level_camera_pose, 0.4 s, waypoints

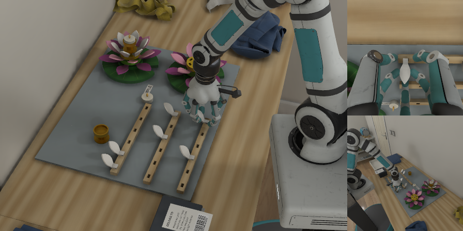R 121 1196 1201, 0 100 0, -95 0 -32, 41, tips 0 -41 147, 39 -13 146, 12 15 147, -15 22 147, -18 -7 148. Base. Camera 1246, 2 71 71, 100 -3 0
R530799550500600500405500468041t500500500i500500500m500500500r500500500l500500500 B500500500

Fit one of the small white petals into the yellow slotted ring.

R530797550500600500405500469026m488490492l513507493
